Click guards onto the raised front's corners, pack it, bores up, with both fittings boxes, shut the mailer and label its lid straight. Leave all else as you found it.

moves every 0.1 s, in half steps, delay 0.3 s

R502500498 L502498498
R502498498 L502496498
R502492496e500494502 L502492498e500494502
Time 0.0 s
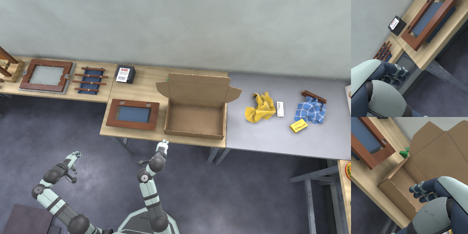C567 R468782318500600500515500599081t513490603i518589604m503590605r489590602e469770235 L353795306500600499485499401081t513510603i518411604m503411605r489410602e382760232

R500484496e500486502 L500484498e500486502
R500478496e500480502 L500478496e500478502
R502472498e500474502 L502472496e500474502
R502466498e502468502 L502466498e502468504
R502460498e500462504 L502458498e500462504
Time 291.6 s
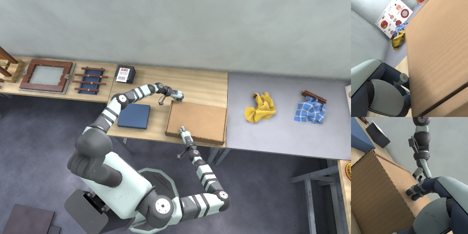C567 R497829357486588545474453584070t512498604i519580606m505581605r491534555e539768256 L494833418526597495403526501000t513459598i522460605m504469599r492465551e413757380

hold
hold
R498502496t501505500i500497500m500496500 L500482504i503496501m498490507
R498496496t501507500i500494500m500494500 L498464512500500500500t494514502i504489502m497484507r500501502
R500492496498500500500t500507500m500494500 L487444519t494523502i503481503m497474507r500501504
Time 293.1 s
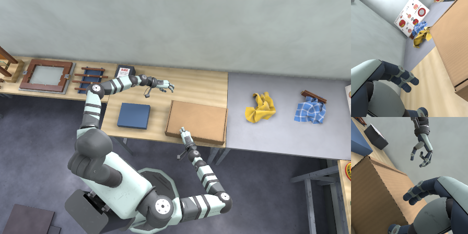C567 R497824355486588546474452584040t513514604i520565605m506568605r491534555e540765254 L469811427535593508408536488035t510485603i521437607m504438606r492466555e374742385

R500476494t500503500i500496500m500496500 L381506523513452481500
R500476494t500503500i500496500m500496500 L381508523513450481500t501499501i499501499
R500474494t500503500i500496500m500496500 L383508523513450481500
R500472496t500503500i500496500m500496500 L383508523511448484500m501500500
R500474494t500503500i500496500m500496500e502494492 L385506523511446484500
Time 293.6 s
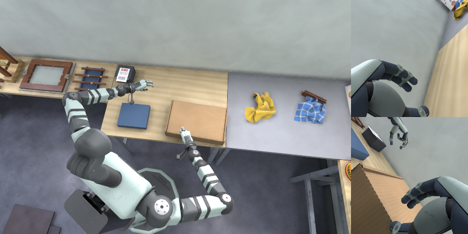C567 R496819355486588546474452584030t513518604i520559605m506561605r491534555e542762253 L439812434543584533425554461035t512484603i521437606m505438606r492466555e353745376

R500474494t500503500i500496500m500496500 L387506522511446486500
R500474494t500503500i500496500m500496500 L387504524511444486500e496520492
R500472494t500504500i500496500m500496500 L389504524509444486500
R500474494t500504500i500496500m500496500 L399506522510450488500
R500484496t500504500i500496500m500496500 L438502512508468494500
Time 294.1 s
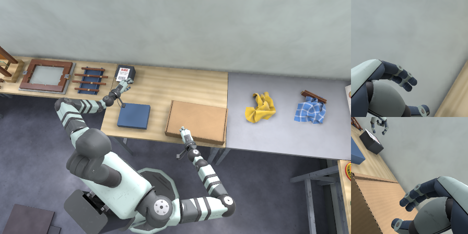C567 R496812354486588546474452584019t513522604i520553605m506555605r491534555e543759251 L407814441531573560459568439033t512483604i520438605m506438606r492466555e345747370

Rt500504500i500496500m500495500
Rt500504500i500495500m500495500
Rt500504500i500495500m500495500
Rt500504500m500495500
Rt500504500m500496500
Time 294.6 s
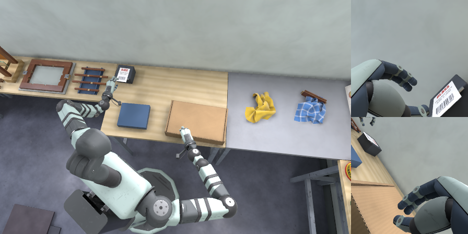C567 R496807353486588546474452584008t513528604i520547605m506549605r491534555e544757250 L386815446514567573488574434033t512483604i520438605m506438606r492466555e345751370

Rt500504500 L502498498500500500500
Rt500504500 L504498498
Rt500503499i500498499m500498499
Rt501513494i498493497m499493496r500500498 L502498498
Rt502517492i497491496m499491495
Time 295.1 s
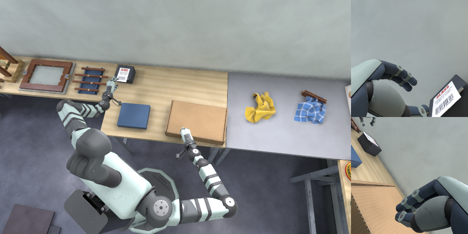C567 R496807353486588546474452584000t513533604i520542605m506542605r491534555e544757250 L386815446513567573488574434033t512483604i520438605m506438606r492466555e346751370

Rt500507498i499496499m499496499r500500497
Rt500501500i500498500m499499500 L500506504
Rr500500498 L501520514
Rt500503499r500500498 L503530520
Rr500501498 L503530522
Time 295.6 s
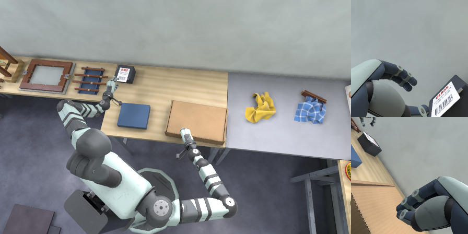C567 R496807353486588546474452584000t513536604i519542605m506540604r491534553e544757250 L386815446513567573488574434033t512483604i520438605m506438606r492466555e346752370

Rr500501499 L503528522
L503524518
L503520516
L503514514
L503512514
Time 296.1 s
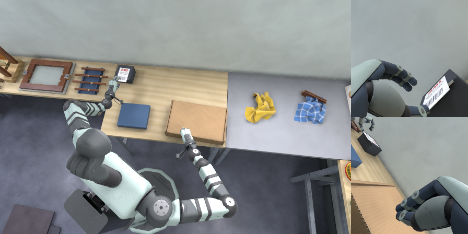C567 R496807353486588546474452584000t513535604i520541605m505540605r491535550e544757250 L387823452514567573488574434033t512483604i520438605m506438606r492466555e352757373

L502510512
L502510512
L502510512
L502506508
hold
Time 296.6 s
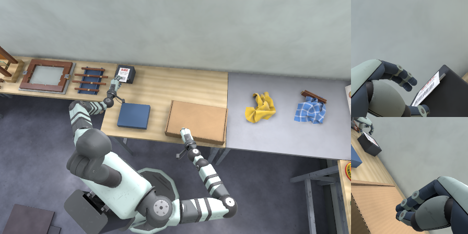C567 R496807353486588546474452584000t513535604i520541605m505540605r491535550e544757250 L387828457514567573488574434033t512483604i520438605m506438606r492466555e357762374

hold
L500496498
hold
Lt500497500i500502500m500504499
Lt500495500i500504500m500506499
hold
Rt500503499 Lt500496500i500504500m500504500
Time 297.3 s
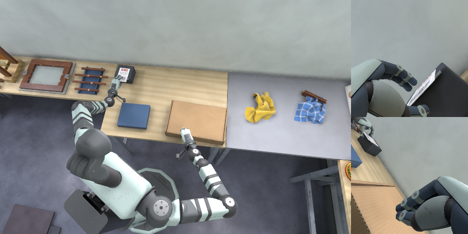C567 R496807353486588546474452584000t513535604i520541605m505540605r491535550e544757250 L388829459513567573488574434033t512483604i520438605m506438606r492466555e358763374

Lt500496500i500504500m500504500
Lt500496500i500504500m500504500
Lt500496500i500504500m500504500
Lt500496500i500504500m500504500
Lt500496500i500504500m500504500
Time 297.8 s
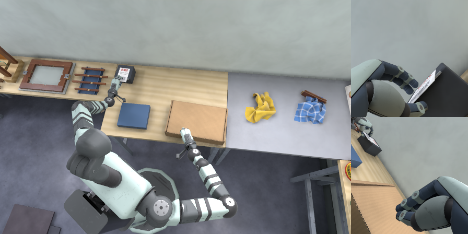C567 R496807353486588546474452584000t513534604i520541605m505540605r491535550e544757250 L388829459513567573488574434021t513478604i520444605m506445605r492466555e358763374

Lt500496500i500504500m500504500
Rt500504499 Lt500496500i500504500m500504500
Lt500496500i500504500m500504500
Lt500495500i500504500m500505500
Lt500495500i500504500m499500500
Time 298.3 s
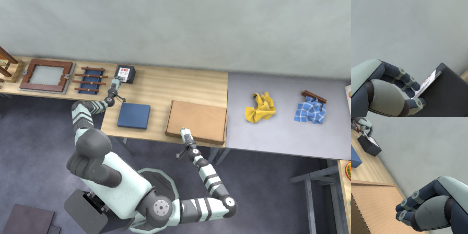C567 R496807353486588546474452584000t513534604i520541605m505540605r491535550e544757250 L388829459513567573488574434009t513472604i520450605m506451605r492466555e358763374

Lt500498499i500505500
Lt500492497i499502499m499505498
Lt501489496i499504498m500506498r500500499
Lr500500498
Lt501490497
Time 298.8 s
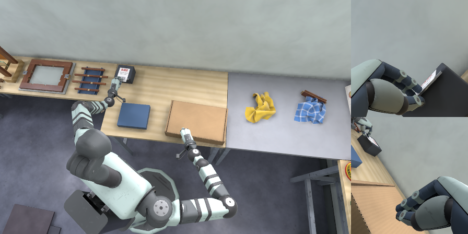C567 R496807353486588546474452584000t513535604i520541605m505540605r491535550e544757250 L388829459513567573488574434003t513469605i520454606m505453606r492466555e358763374

Lm500507497r500500498
Lt500490497i499505498
Lm499508497r500499498
Lt501488496i498505498m499509496
hold
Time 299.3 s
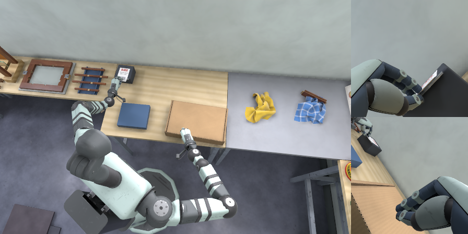C567 R496807353486588546474452584000t513535604i520541605m505540605r491535550e544757250 L388829459513566574488575435000t513467604i520455605m506453606r492466553e358763374

Lt502486494i498506497m499510495r500500499
hold
Rt500503498 L502504498498500500500t502485494i499507497m499511494r500500499
hold
Rt500503499 Lt502484493i499508497m499512494r500500499
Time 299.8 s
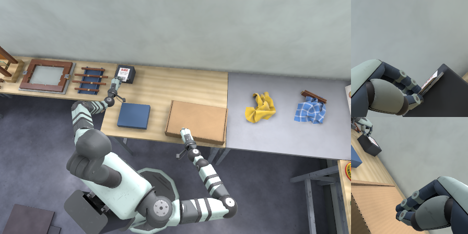C567 R496807353486588546474452584000t513535604i520541605m505540605r491535550e544757250 L388828459514566574488575435000t513466604i519455605m505454606r492465551e358763374

Lt502483493
L500502496t503482492i498509496m499513493
L500498496t503481492r500499499
L500492494t503480491i498510496m500514492
L500488494
L500482492t503480491i497511495m499514492r500500499
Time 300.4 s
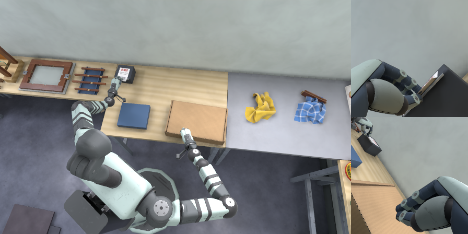C567 R496807353486588546474452584000t513534604i520541605m505540605r491535550e544757250 L388828459513566574488575435000t513465604i520456605m504454605r492465550e358763374

Rt500504499 L500476488t502479489i496512494m498514491
L500470488t503478489i496512494m498514492r500500499
L500468492t503477488i497513494
L500466494
L498464494t504475487i496514493m500514491r500500499
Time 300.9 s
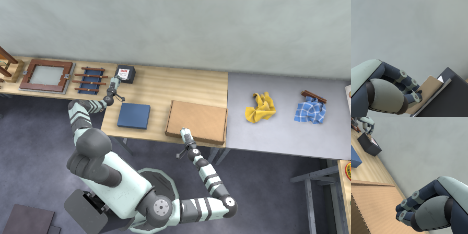C567 R496807353486588546474452584000t513534604i520541605m505540605r491535550e544757250 L388823458513567573488574434000t513464603i519456605m504457604r492464548e354758374

L500458492i494511494
L500450488
L497444484
L497440484
L497438484
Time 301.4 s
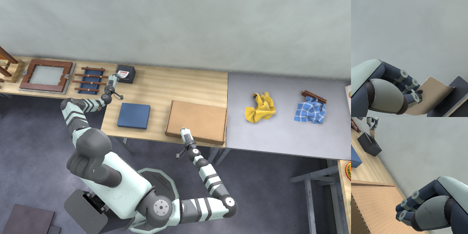C567 R496807353486588546474452584000t513534604i520541605m505540605r491535550e544757250 L387813456513567573488574434000t513464604i523458604m505457605r492464547e348751372

L495436484
L497448486
L500472492
Li494512494m499515490r500499500
hold
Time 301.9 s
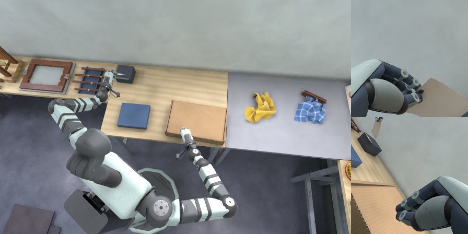C567 R496807353486588546474452584000t513534604i520541605m505540605r491535550e544757250 L387798453513567573488574434000t513464604i523458604m505457605r492464547e338742365

hold
L500498496 B500498502
Li502515493m499512492 B501493506
B502485513
R504498494502500502500 B502477521
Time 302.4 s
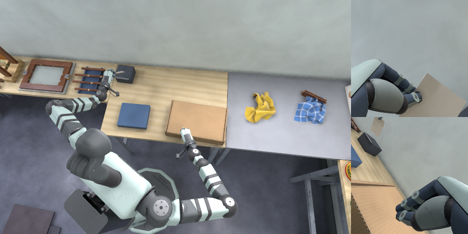C567 R496807353486588546474452584000t513534604i520541605m505540605r491535550e544757250 L387797453513567573488574434000t513464604i514456604m505459604r492463547e338742365

B503470528
B504462533
R500500498 Lt501475487 B505456539
B506450545
B507445550
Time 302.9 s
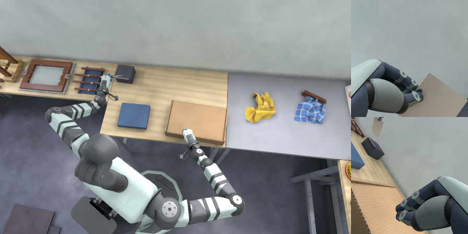C567 R499807352482587545469451581000t513534604i520541605m505540605r491535550e552757252 L383797444508567574493574433000t515464604i519456605m505458604r492463547e340742355

Rt500503499 B508439555
B509436558
Lt500476487 B510433561
B510431562
B510430563
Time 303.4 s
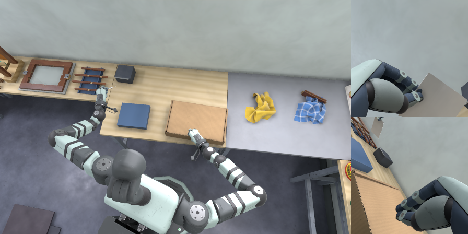C567 R508807350474587541454451574000t513534604i520541605m505540605r491535550e577757261 L376797419495567574506574433000t515464604i519456605m505458604r492463547e350742325

B510430564
B510431563
B510432562
B509434560
B509436558
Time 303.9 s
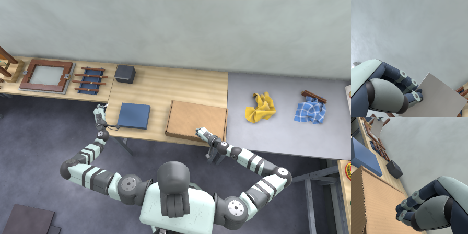C567 R519807351465587534438451561000t513534604i520541605m505540605r491535550e607757281 L375797386477567571521574436000t514464604i519456605m505458604r492463547e372742289

B508441553
Lt499476487m499511493 B507445550
B506450545
B505456539
B504463533
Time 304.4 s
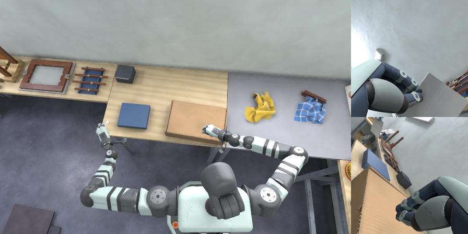C567 R529807354458587526426451546000t513534604i520541605m505540605r491535550e630757305 L381797358462567564534574442000t514464604i519456605m505458604r492463547e399742261

B503470527
B502478521
B502486513
B501493506
hold
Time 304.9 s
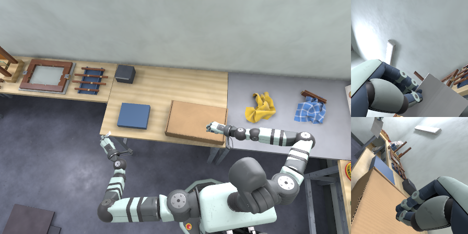C567 R535807357455587520421451536000t513534604i520541605m505540605r491535550e643757324 L388797340454567558542574448000t514464604i519456605m504458604r492463547e421742245

Lt499476488
Rt500504499
hold
hold
R510498510498498496500 L542472510500508502500
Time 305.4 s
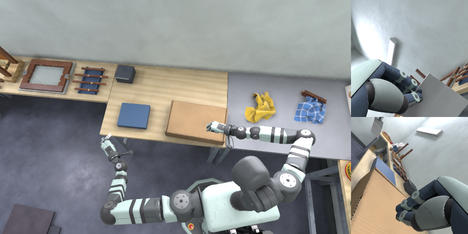C567 R535807357455587519420451535000t513534604i520541605m505540605r491535550e644757326 L388797339454567558543574448000t513464604i519456605m504458604r492463547e423742245

R515498521496498492500 L581450523498516502500
R519498527496498490500r500500501 L601450528498522502500
R519498525496496488500 L607462530500524502500
R517498525496496488500 L607474532500522502500
R517498527496498488500 L609480534500522502500
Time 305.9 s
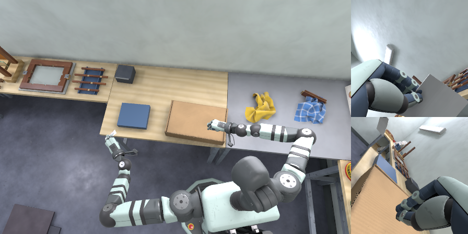C567 R537807360459589517418455535000t513534604i520541605m505540605r491535550e644755326 L399791342458567561538574444000t513464604i519457605m504458604r492463547e423741242

R517500525496498490500 L609488532500522502500t498476487
R517498525496498490500 L611490532502524502500
R517498525496500488500 L611494532502524502500
R517498525496502488500 L609496532502522500500
R517498525496502488500 L609498532502522500500e508526564
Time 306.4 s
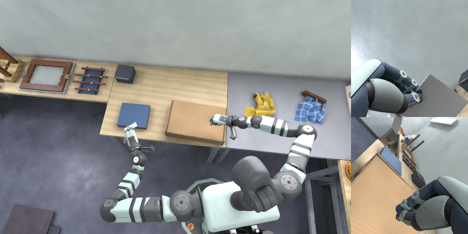C567 R541807367468594512413465535000t513534604i520541605m505540605r491535551e643749329 L428785352470567568524574438000t513464604i519457605m504458604r492463547e423742247

R517498525494502488500 L611500534502522500500e513528566
R517498525494504488500 L611502532502522500500
R517498525496504488500 L611500532504520500500
R517498525496504488500t500503498 L611504532504520500500
R517498523496504488500 L609506532504520500500
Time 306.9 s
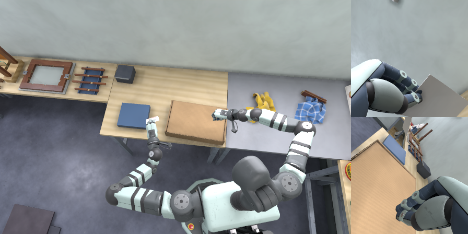C567 R546807375480598507410478538000t513534604i520541605m505540605r491535551e639744332 L461785363487565575509576435000t513464604i519457605m504458604r492463547e425749267

R517500523496506488500 L609510532504520500500e543536572
R517498525496508488500 L607514532506520500500e547536566
R515498523494508488500 L607520532506520498500e555536566
R515498525496508490500 L607528530506520498500e561536564
R515500523496508490500 L599542528504518498500e562538554
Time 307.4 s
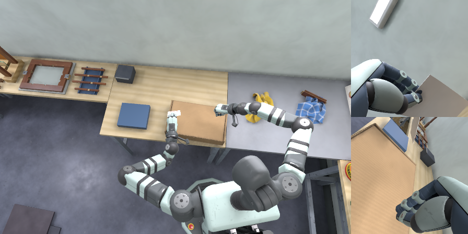C567 R551807383491600504411490544000t513534604i520541605m505540605r491535551e635740335 L491787372501562578497578438000t513464604i519457605m504458604r492463547e435758287

R515498521496508490500 L589548525504516498500e564540544
R508498512498504492500 L553530514
R504498504t500504499 L518510501
hold
hold
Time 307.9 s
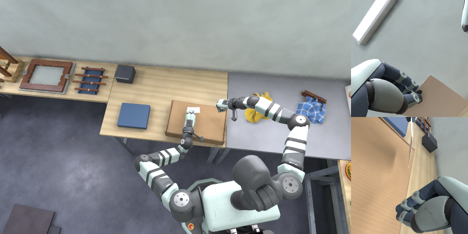C567 R555807389499600500413499550000t513534604i520541605m505540605r491535551e630738337 L515797380514559580490581442000t513464604i519457605m504458604r492463547e449766299

hold
Rt500504499
L498500498
R498500498
hold
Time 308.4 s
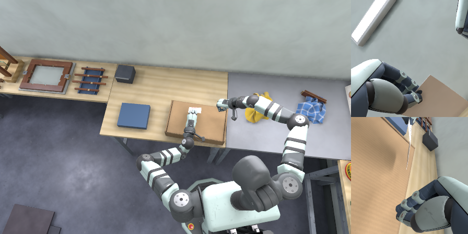C567 R555807389500600500413500550000t513534604i520541605m505540605r491535551e630737337 L516797380514559580490581442000t513464604i519457605m504458604r492463547e451767300

L498498498t498477488i497515492
hold
hold
R500502498 L512510500500506502500
R498504498 L522522501500512506500i498516491
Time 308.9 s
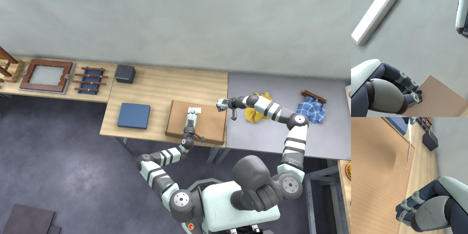C567 R555807389500600500413500550000t513534604i520541605m505540605r491535551e629737338 L515797380514559580490581442000t512464604i518457605m504458604r492463547e450767300

R496506498 L526526501502514506500
R496506498 L522524501502514504500
R498506498500502500500 L514524495i497513493m499513492
R498506498e494514502 L506522492500504502500
R496506498 L499520486
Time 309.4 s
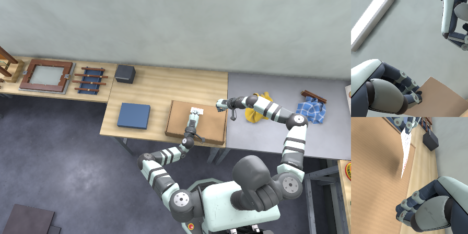C567 R554809389500600500413500549000t513534604i520541605m505540605r491535551e629738338 L520802381518559579483581444000t512465604i519458604m504457604r492463547e452768301

R496506498 L497518482
R490504498 L497518478
R486504497 L497520476
R484504497 L495520476
R484504497 L495520476
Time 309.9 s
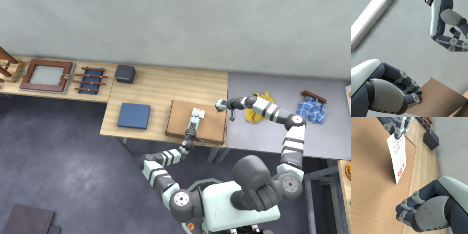C567 R553811389500600500414500550000t513534604i520541605m505540605r491535551e628740338 L520808378520559578480581444000t512465604i519458604m506457604r492463547e453770300

R484504497 L495522478
R482504497 L497524478
R482504499 L497524480t500476488i497512494
R484504499 L497522482
L498514488
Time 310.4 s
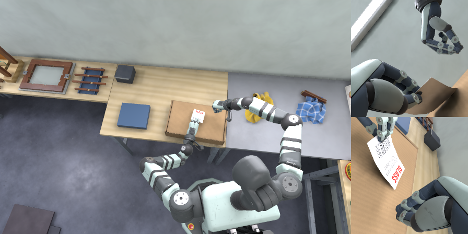C567 R548812389500600500413500550000t513534604i520541605m505540605r491535551e624741339 L519815371520559578481581444000t512465604i519458604m506457604r492463547e454775297

Li498514492
hold
hold
Li497512494m498514491
hold
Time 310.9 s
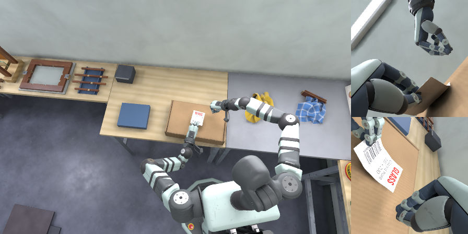C567 R546813389500600500414500550000t513534604i520541605m505540605r491535551e622741340 L519818369520559578481581444000t512465604i518458604m506457604r492463547e454777296

L502488504t501476488i497510495m498514491
L504478512i495506497
L505474516e496490504
L503476516i496507496
L503476516i497512493
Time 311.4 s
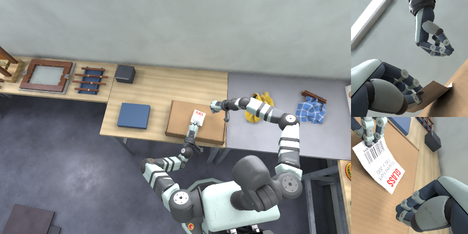C567 R546813389500600500414500550000t513534604i520541605m505540605r491535551e622741340 L519816371520559578481581444000t511465604i522459604m505457604r492463547e454775297

L505474516
L505476518
L505478520
L505478518
L505478516
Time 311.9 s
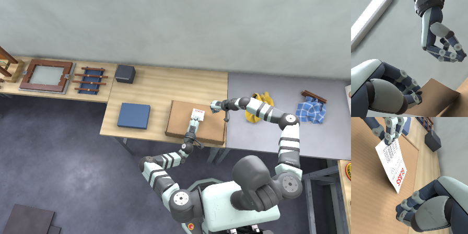C567 R546813389500600500414500550000t513534604i520541605m505540605r491535551e622741340 L520810375520559578481581444000t511465604i520458604m505457604r492463547e453773298

L503474514t503476488i497511495
L502474510
L502482504
hold
hold
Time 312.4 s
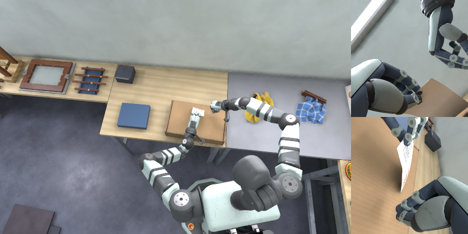C567 R546813389500600500414500550000t513534604i520541605m505540605r491535551e622741340 L521804380520559578480581444000t512465604i521458604m505457604r492463547e453769301

hold
L500504490498492490500
L497512482497484482500
L499516480497488486500
L499518486498494494500t503475488
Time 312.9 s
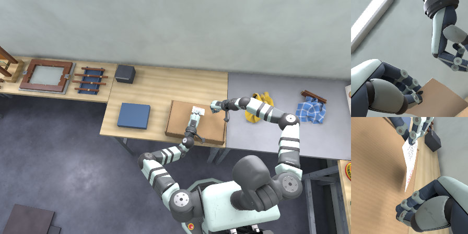C567 R546813389500600500414500550000t513534604i520541605m505540605r491535551e622741340 L521803381520559578482581444000t512465604i521458604m505457604r492463547e453768301

L500518488500498498500
L498518488
L497518484
L497518480
L497516478t504475487
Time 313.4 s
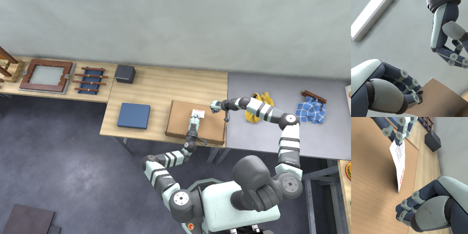C567 R546813389500600500414500550000t513534604i520541605m505540605r491535551e622741340 L520808377519559579493581441000t512465604i521458604m505457604r492463547e456774300

L495518478
L495522478
L497522480
L499522482
L497520482
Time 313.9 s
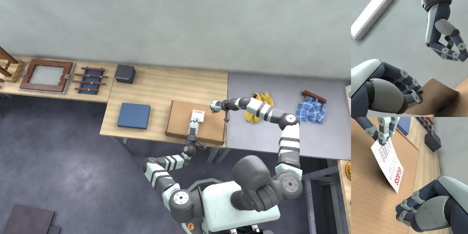C567 R546813389500600500414500550000t513534604i520541605m505540605r491535551e622741340 L519813372519559579493581441000t513465604i521458604m505457604r492463547e456777297

L498512488e502512490
hold
hold
hold
R472504501
